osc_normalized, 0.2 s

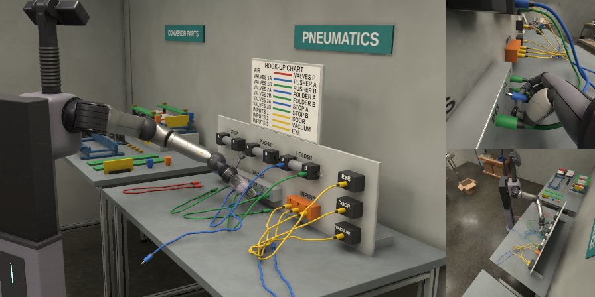R 436 -591 893, 51 -50 -71, -72 -69 -2, 1, tips 11 28 90, 16 47 92, 6 38 53, -9 36 47. Base. Camera -1158 -1370 1488, 84 49 -23, 50 -86 1

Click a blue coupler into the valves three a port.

[0.000, -0.001, 0.016, 0.000, 0.000, 0.000, 0.99, 0.000, 0.000, 0.000, 0.000, 0.000, 0.000, 0.000, 0.000, 0.000, 0.000, 0.000, 0.000, 0.000, 0.000, 0.000]
